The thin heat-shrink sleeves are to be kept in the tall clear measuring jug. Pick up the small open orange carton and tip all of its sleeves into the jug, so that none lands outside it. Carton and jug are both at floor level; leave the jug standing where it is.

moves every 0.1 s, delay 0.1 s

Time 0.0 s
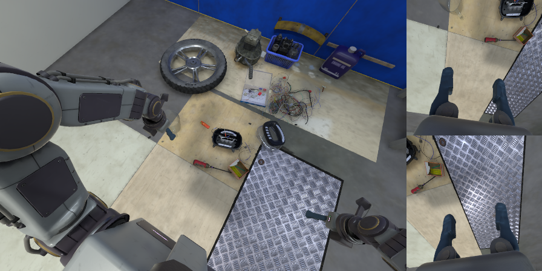C567 R594644233500600500586500449072e559539220 L461634309500600500586500449072e448530272

hold
B501500503
B503501509
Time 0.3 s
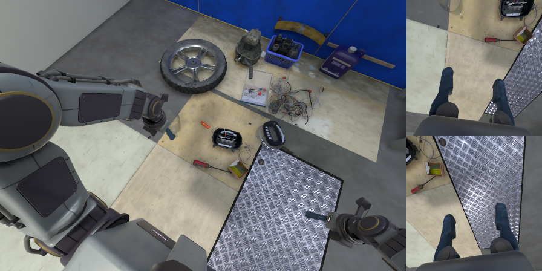C567 R594644233500600500586500449072e559539220 L461634309500600500586500449072e448530272

B507503519
B511505528
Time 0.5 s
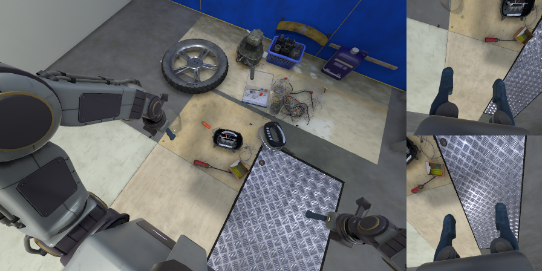C567 R594644232500600500586500449072e559539220 L461634309500600500586500449072e448530273

B514507538
B516508546
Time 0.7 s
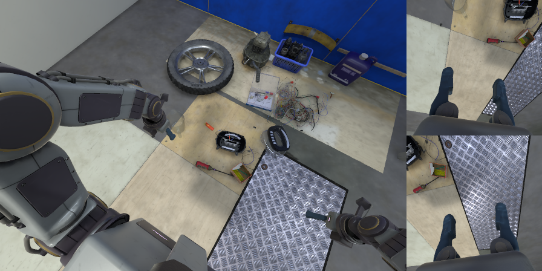C567 R594644232500600500586500449072e559539218 L461634309500600500586500449072e449530272

B519509554
B522511561
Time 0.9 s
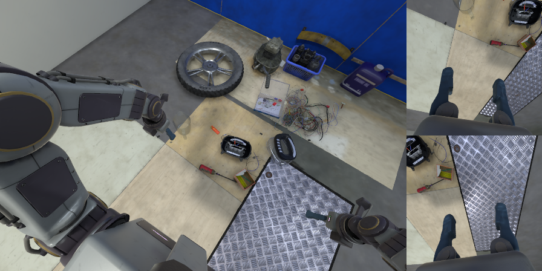C567 R594644233500600500586500449072e559539217 L461634309500600500586500449072e449530272

B524512567
B526513572
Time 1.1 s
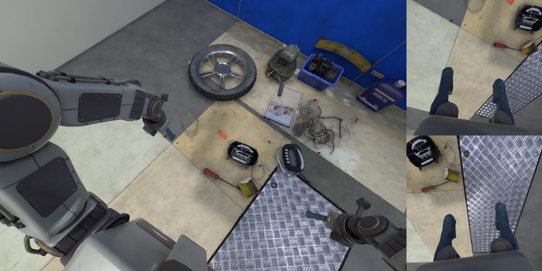C567 R594644232500600500586500449072e559539216 L461634309500600500586500449072e449530272

B527514576
B528515580
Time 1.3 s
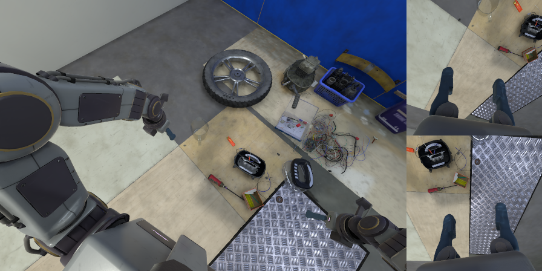C567 R594644233500600500586500449072e559539216 L461634309500600500586500449072e450530271

B529515582
B529515583
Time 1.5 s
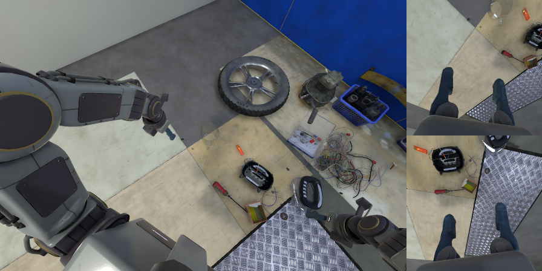C567 R594644233500600500586500449072e559539215 L461634309500600500586500449072e450530272

B529515582
B528514581
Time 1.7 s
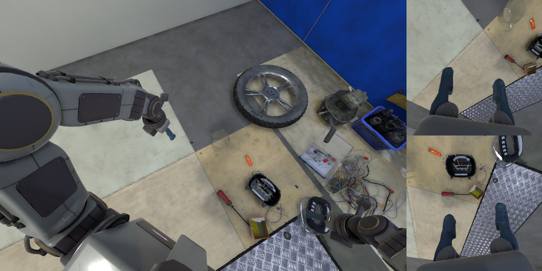C567 R594644233500600500586500449072e559539215 L461634309500600500586500449072e450530271

B527514578
B526513575
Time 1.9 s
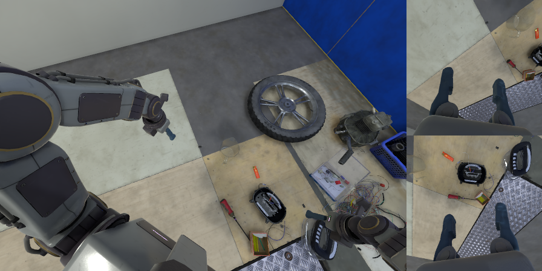C567 R594644233500600500586500449072e559539215 L461634309500600500586500449072e450530271

B525513570
B523511564
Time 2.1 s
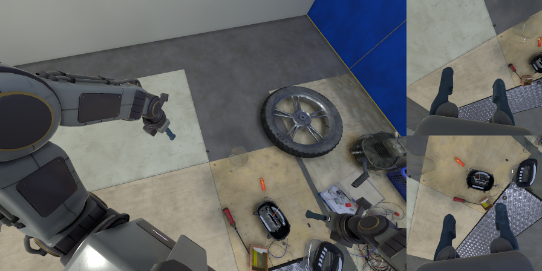C567 R594644233500600500586500449072e559539216 L461634309500600500586500449072e449530272

B521510557
B518509550
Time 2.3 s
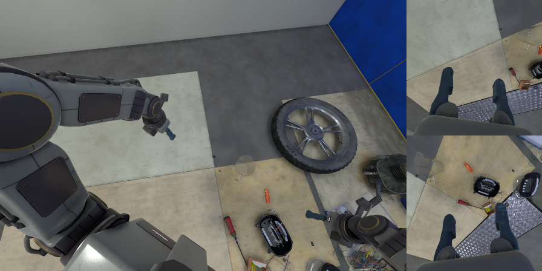C567 R594644233500600500586500449072e559539216 L461634309500600500586500449072e449530271

B515507542
B512505534
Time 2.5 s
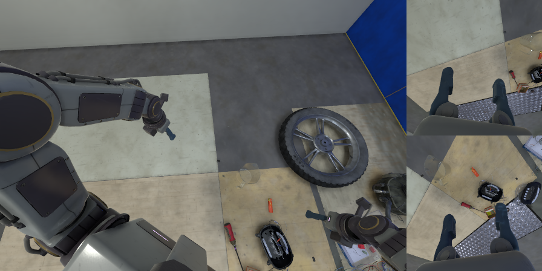C567 R594644233500600500586500449072e559539217 L461634309500600500586500449072e449530272

B509504525
B505503515
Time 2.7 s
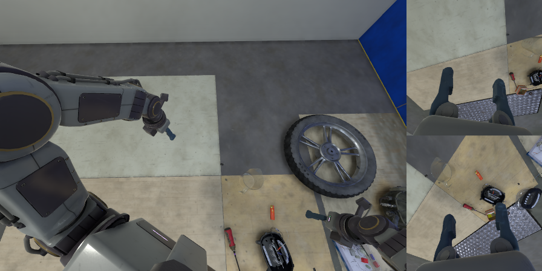C567 R594644233500600500586500449072e560539218 L461634309500600500586500449072e449530272

hold
hold
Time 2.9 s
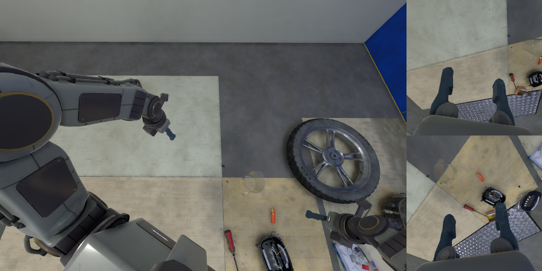C567 R594644233500600500586500449072e559539219 L461634309500600500586500449072e448530272

hold
hold
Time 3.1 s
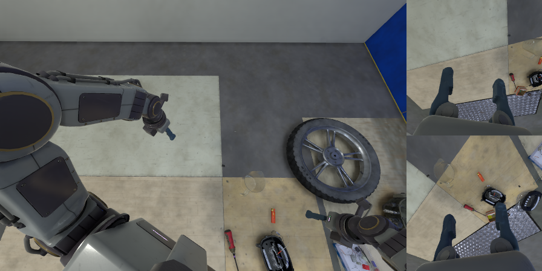C567 R594644233500600500586500449072e559539220 L461634309500600500586500449072e448530272

hold
hold
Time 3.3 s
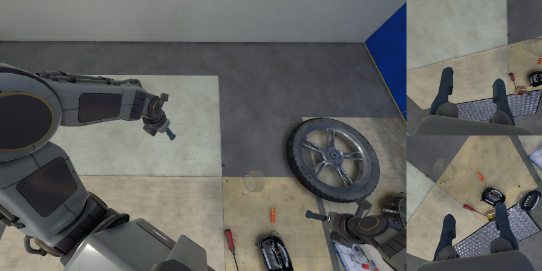C567 R594644233500600500586500449072e559539220 L461634309500600500586500449072e448530272

hold
hold
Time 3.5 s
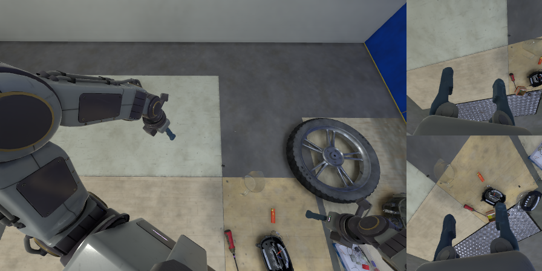C567 R594644233500600500586500449072e559539219 L461634309500600500586500449072e448530272

hold
hold
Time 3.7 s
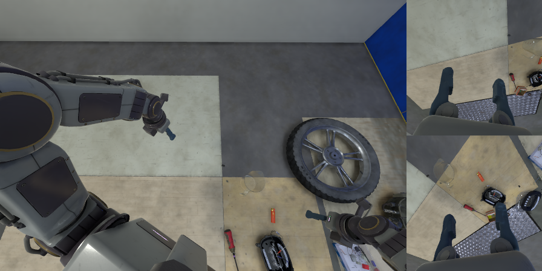C567 R594644233500600500586500449072e559539220 L461634309500600500586500449072e448530272

R500501500 L500501500
R500506500e500506500 L500506500e500506500
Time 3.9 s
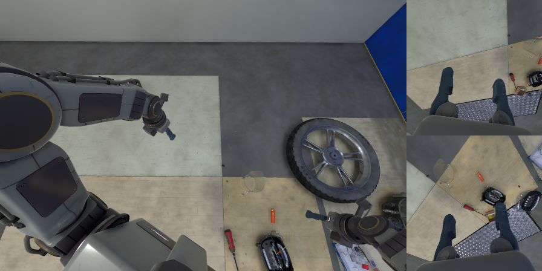C567 R594644233500600500586500449072e559539220 L461634309500600500586500449072e448530272

R500513500e500513500 L500513500e500513500
R500519500e500519500 L500519500e500519499
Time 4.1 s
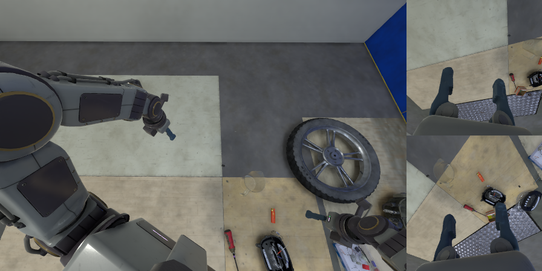C567 R594644233500600500586500449072e560539220 L461634309500600500586500449072e448530272

R500519500e499519500 L500519500e500519499
hold
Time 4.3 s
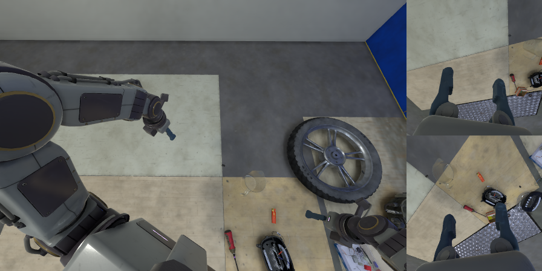C567 R594644233500600500586500449072e560539220 L461634309500600500586500449072e448530273

hold
hold
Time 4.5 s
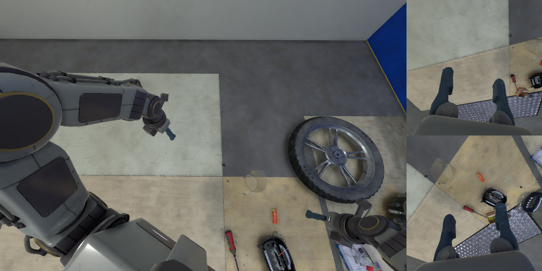C567 R594644233500600500586500449072e559539220 L461634309500600500586500449072e448530272

hold
hold
R494506489499500501496
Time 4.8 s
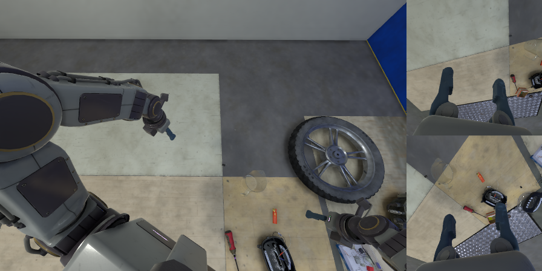C567 R594644233500600500586500449072e559539220 L461634309500600500586500449072e448530272

R488512476498499501493
R481519461496499502500
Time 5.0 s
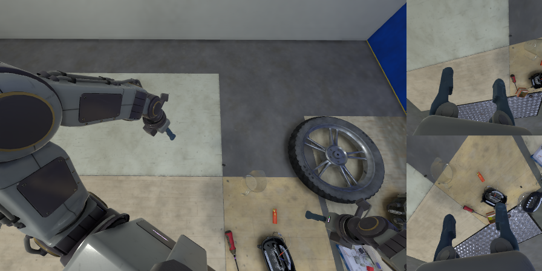C567 R593645231500600500586500449071e559539220 L461634309500600500586500449072e448530272

R476524451495499503493
R472528445494499503500
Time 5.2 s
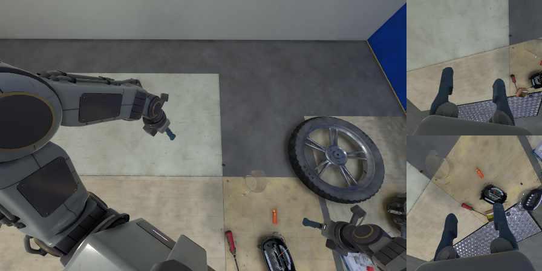C567 R591647227499600498586500449065e560540220 L461634309500600500586500449072e448530272

R470530441494499504497
R470532439493498504500
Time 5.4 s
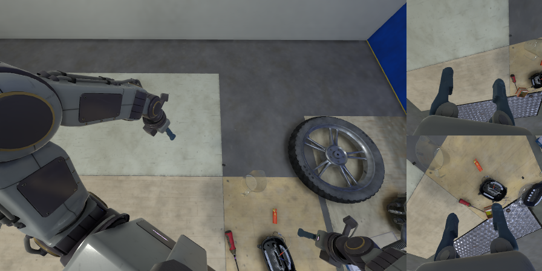C567 R586653217497600495587500450060e562541220 L461634309500600500586500449072e448530272

R469533439493498504496
R470534439492498504500
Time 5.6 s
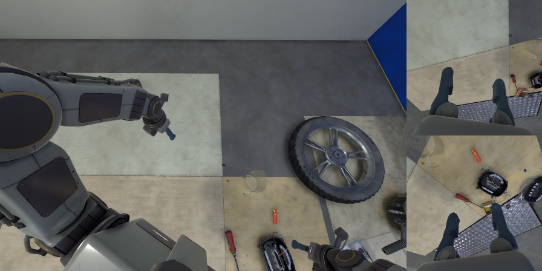C567 R581658207495599491587500451057e566544220 L461634309500600500586500449072e448530272

R469535439492498504496
R470536440492498504500
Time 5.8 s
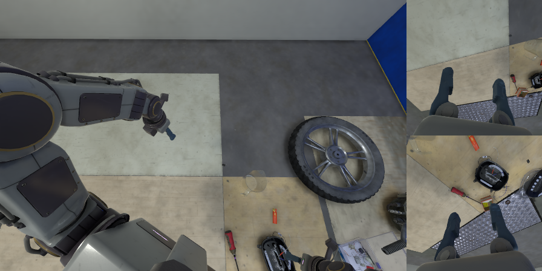C567 R576663198493599488588500452053e571549220 L461634309500600500586500449072e448530272

R470538440492498504497
R471539441492498504500
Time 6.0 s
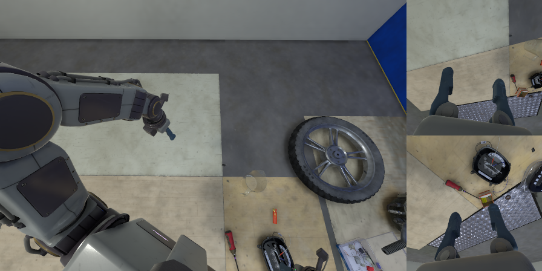C567 R573668191491598484588500453050e577556220 L461634309500600500586500449072e448530272

R471540442492498504496
R472542443491498504500
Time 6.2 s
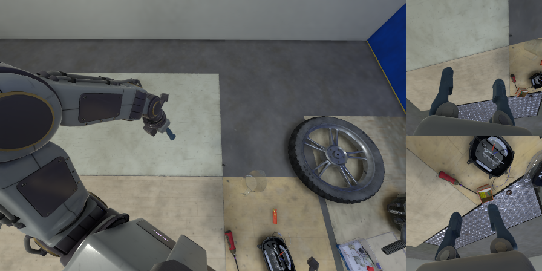C567 R567676179488597479589501454046e583566218 L461634309500600500586500449072e448530272

R473543444491498503496
R474545446491498504500
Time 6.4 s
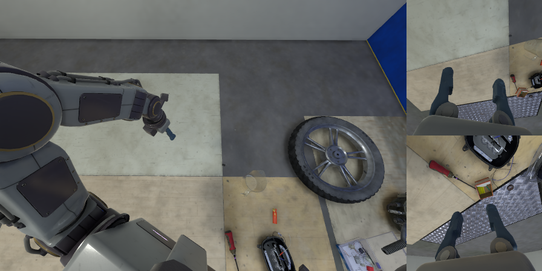C567 R563682171486596475589501455042e587576215 L461634309500600500586500449072e448530272

R474547448491498504497
R475549449490498504500
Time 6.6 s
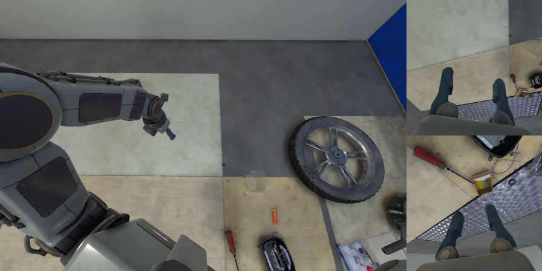C567 R558690162485594470590500456038e590588212 L461634309500600500586500449072e448530272

R476552451490498504500
R477554454490498504500
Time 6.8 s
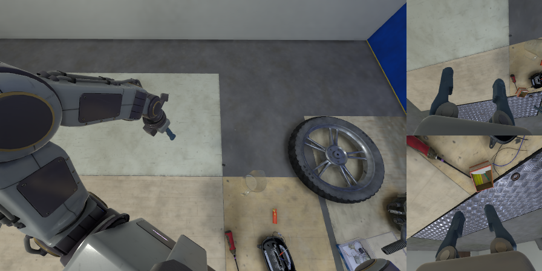C567 R555698154483592465590500457036e590600208 L461634309500600500586500449072e448530272

R478556457489498505500
R480558462489498505500
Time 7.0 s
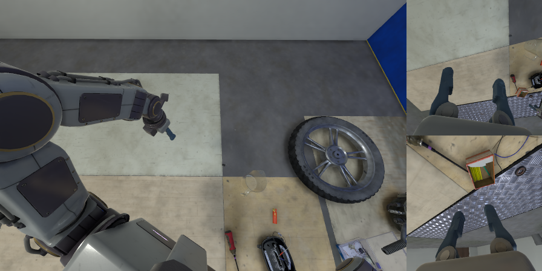C567 R551706147482590460591500458036e587611205 L461634309500600500586500449072e448530272

R482557467489498505500
R485553474490498504500
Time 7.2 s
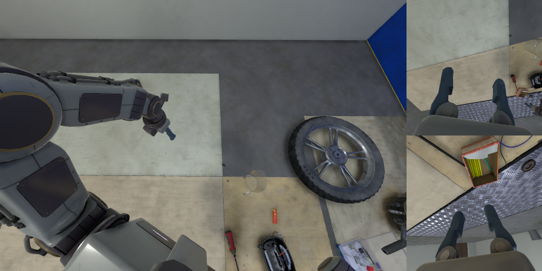C567 R548716141479586454591500459036e583621203 L461634309500600500586500449072e448530272

R488545480492498504500
R492531488494498502500
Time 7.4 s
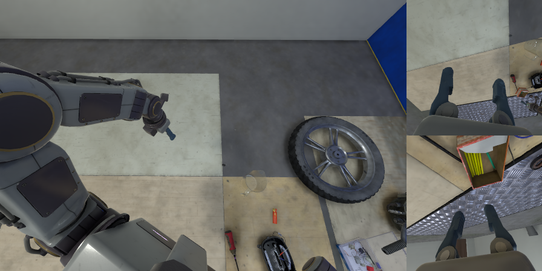C567 R546724136478583449592500460036e577630200 L461634309500600500586500449072e448530272

R496517495497499501500
hold
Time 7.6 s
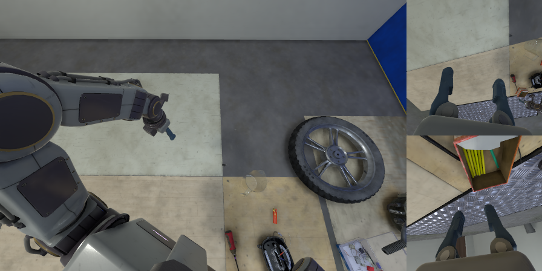C567 R544729134477581446592500461036e572635198 L461634309500600500586500449072e448530272

hold
hold
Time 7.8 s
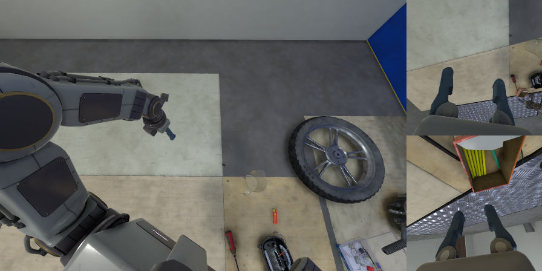C567 R544730134477581446592500461036e571636198 L461634309500600500586500449072e448530272

hold
R503513503500499500500
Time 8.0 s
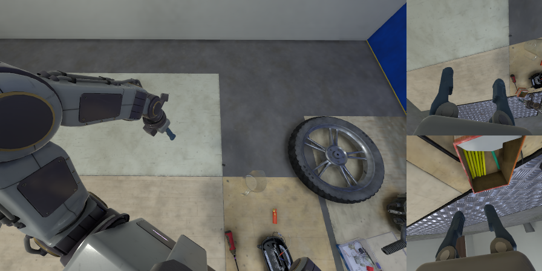C567 R544730134477581446592500461036e571636198 L461634309500600500586500449072e448530272

R506526506
R506537506
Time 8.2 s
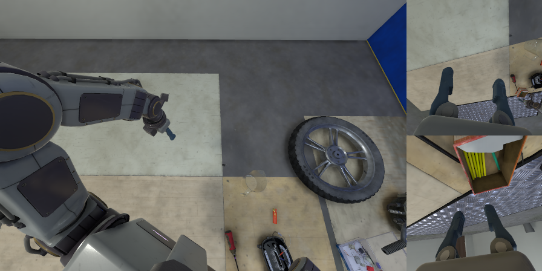C567 R545732134477581446592500462036e570636198 L461634309500600500586500449072e448530272

R504541505500499500500
R502538502
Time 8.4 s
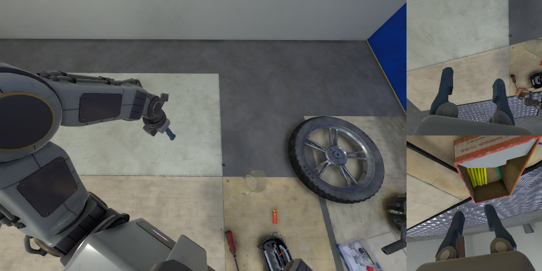C567 R546738135477581446592500462036e567639196 L461634309500600500586500449072e448530272

R501533501
R501527500
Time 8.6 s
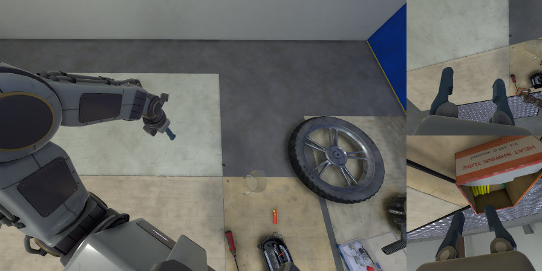C567 R546744136478581445593500462036e562643192 L461634309500600500586500449072e448530272

R500521501
R500513501
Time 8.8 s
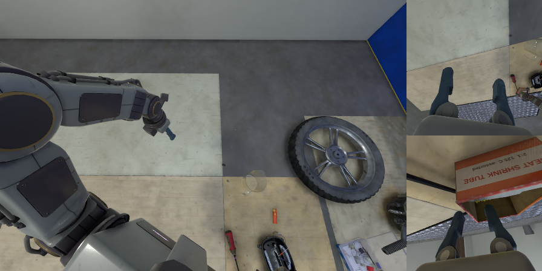C567 R546748136478581445593500462036e558646189 L461634309500600500586500449072e448530272

hold
R500503501
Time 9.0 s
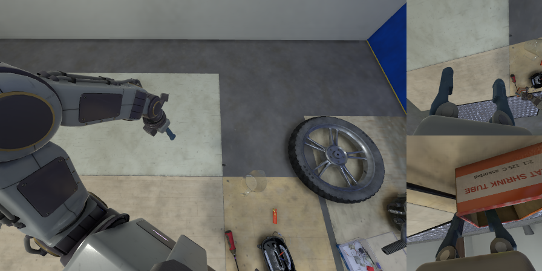C567 R546750136478581445593500462036e555647186 L461634309500600500586500449072e448530272

R500501500500500500464
hold
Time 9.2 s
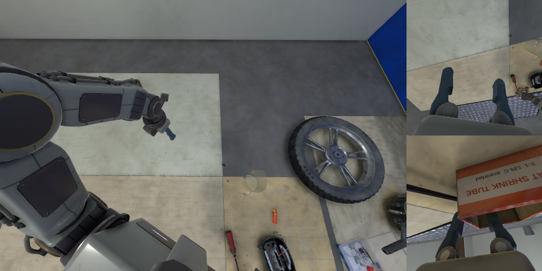C567 R546750136478581445593500462036e554647185 L461634309500600500586500449072e448530272

R500500500
hold
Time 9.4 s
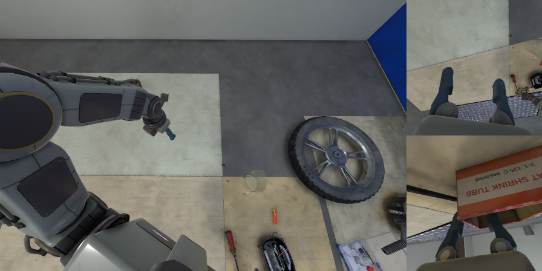C567 R546751136478581445593500462036e554647185 L461634309500600500586500449072e448530272

hold
hold
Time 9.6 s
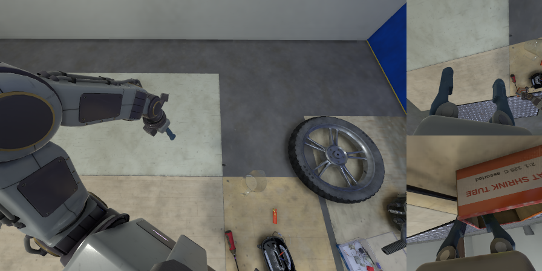C567 R546751136478581445593500462018e554647185 L461634309500600500586500449072e448530272

hold
hold
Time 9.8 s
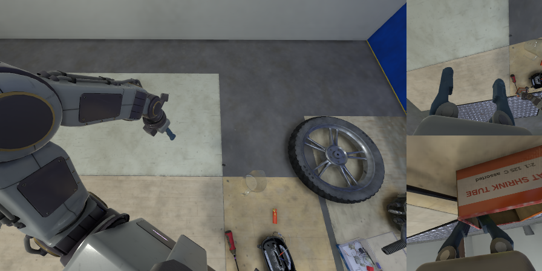C567 R546751136478581445593500462002e554647185 L461634309500600500586500449072e448530272

hold
hold
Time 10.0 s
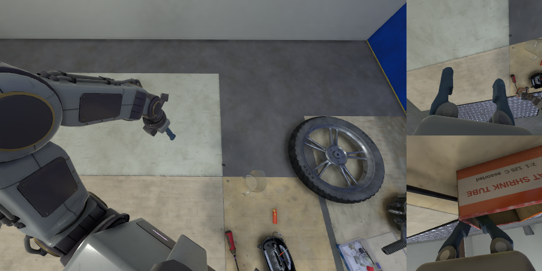C567 R546751136478581445593500462001e554647185 L461634309500600500586500449072e448530272

hold
hold
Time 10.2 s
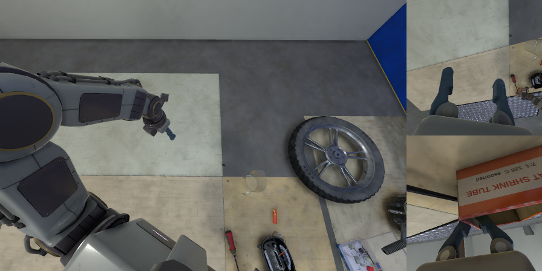C567 R546751136478581445593500462001e554647185 L461634309500600500586500449072e448530272

R500499500
R500493500
